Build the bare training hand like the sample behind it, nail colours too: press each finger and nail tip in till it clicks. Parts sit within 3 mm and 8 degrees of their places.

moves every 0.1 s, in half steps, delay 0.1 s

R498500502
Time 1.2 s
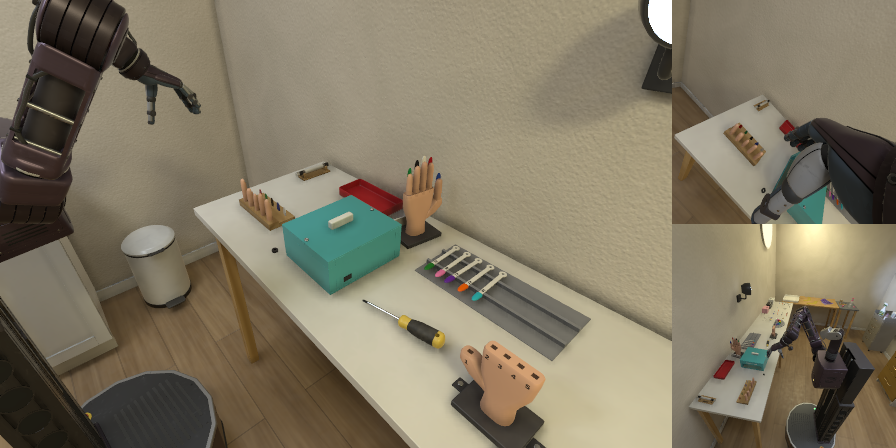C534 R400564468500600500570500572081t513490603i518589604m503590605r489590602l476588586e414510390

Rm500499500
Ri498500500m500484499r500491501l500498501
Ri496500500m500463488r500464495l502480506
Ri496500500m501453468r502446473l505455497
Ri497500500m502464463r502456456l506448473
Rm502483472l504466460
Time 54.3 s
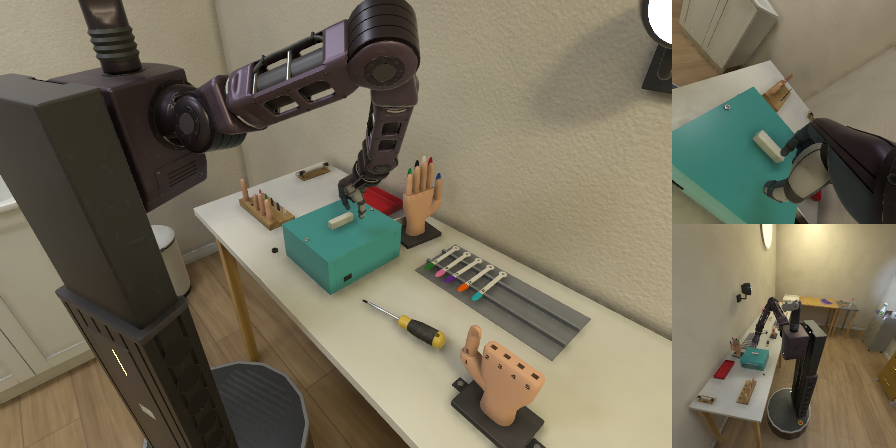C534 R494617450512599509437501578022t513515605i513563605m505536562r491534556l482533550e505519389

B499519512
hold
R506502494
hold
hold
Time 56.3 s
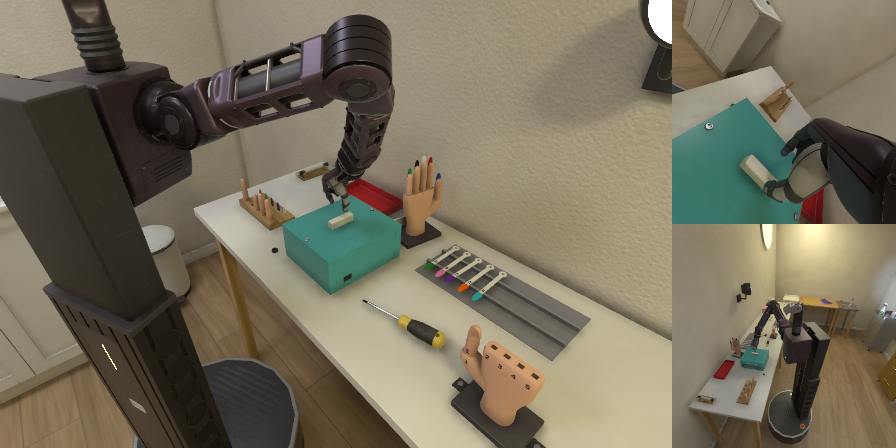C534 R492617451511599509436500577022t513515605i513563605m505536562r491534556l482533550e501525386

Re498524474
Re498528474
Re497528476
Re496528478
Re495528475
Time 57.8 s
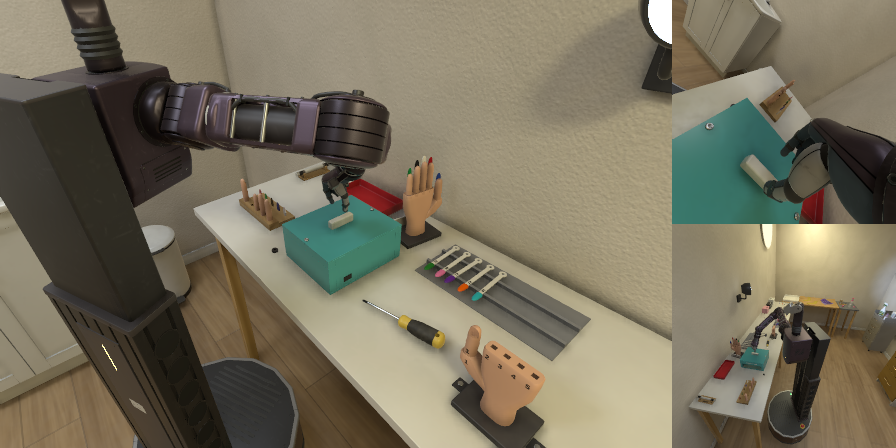C534 R492617451511599509436500577022t513515605i513563605m505536562r491534556l482533550e498545372

Re497520489
R497500505500498500500
R491500520500490500500
R484502542497476501500
R474502570496458503500
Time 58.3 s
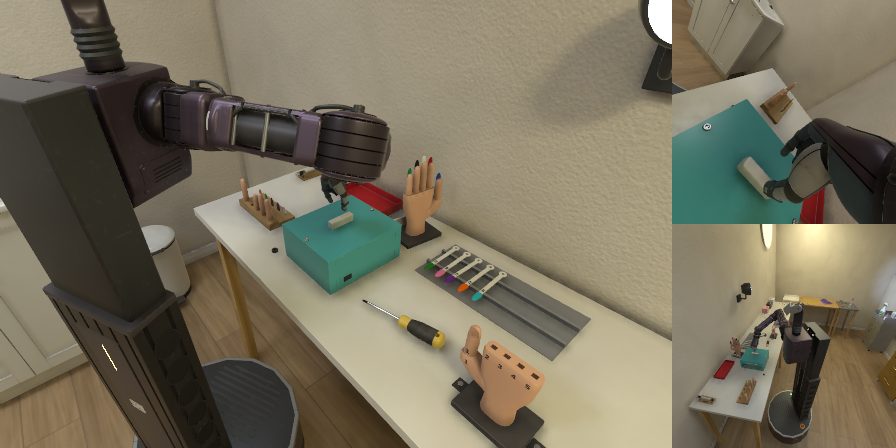C534 R490617457509599509427500569022t513515605i513563605m505536562r491534556l482533550e500549376

R461504593495446504500
R453504600495440504500e545530636
R445504598495436502500
R439504592496436500500
R432508588495436502500
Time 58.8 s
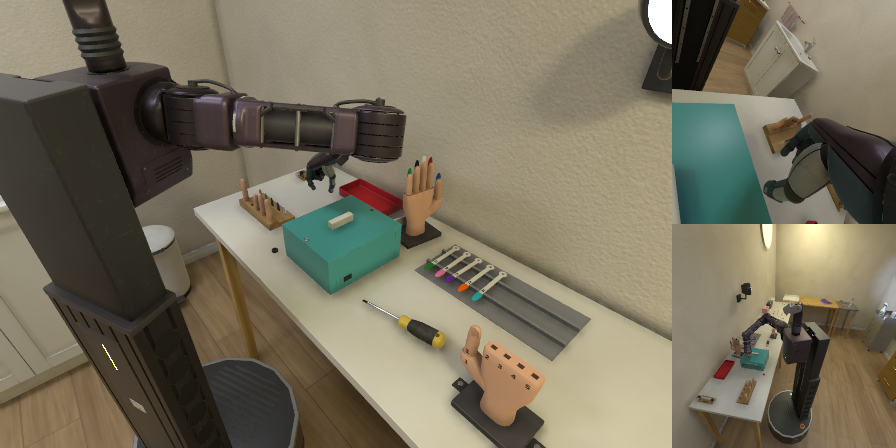C534 R478619480502600508403500525022t513515605i513563605m505536562r491534556l482533550e510556411

R427508586495436502500e486516653
R422510581496436500500e470508652
R419510575496438498500e454506648
R415512570495438497500e439498642
R414516563495440497500e425486635
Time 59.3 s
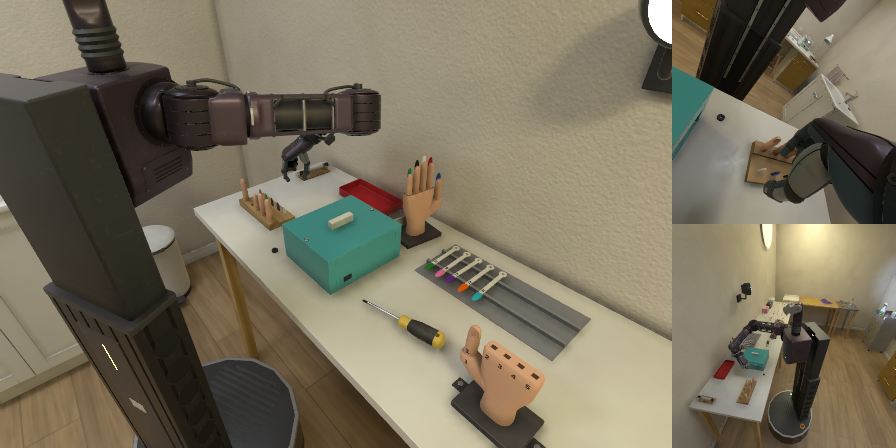C534 R456622502499600502407500462022t513515605i513563605m505536562r491534556l482533550e500559450

R419518554496446498500e419478622
R434522537498460499500e428486591
R456522522499474497500e447496556
R479518509501486498500e467496532
R492514502
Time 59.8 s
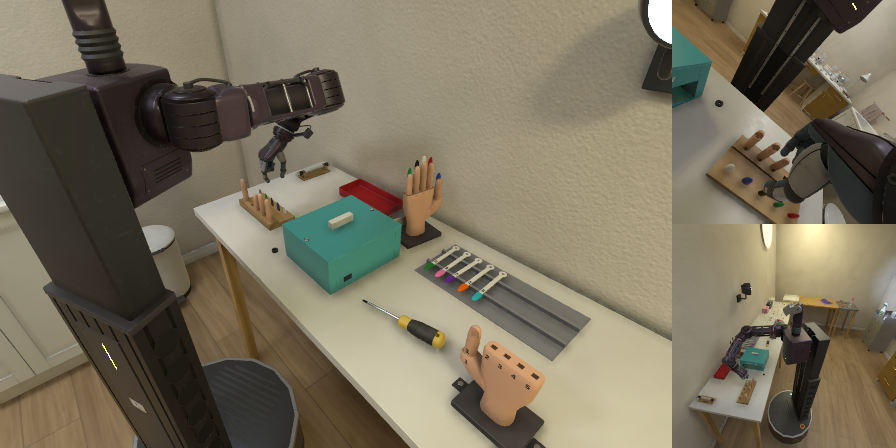C534 R444627509500600500421500438022t513515605i513563605m505536562r491534556l482533550e484556472

R498510499
R498504499
hold
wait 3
R497498496
R496498495
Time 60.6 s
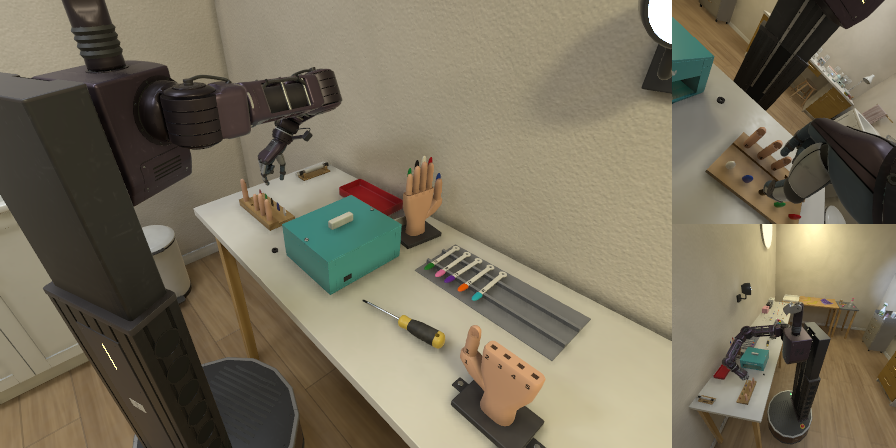C534 R444629509500600500421500438022t513515605i513563605m505536562r491534556l482533550e484556472

hold
hold
R497524501t500503500i500498500
R498550499t500506500i500495500
R496566498
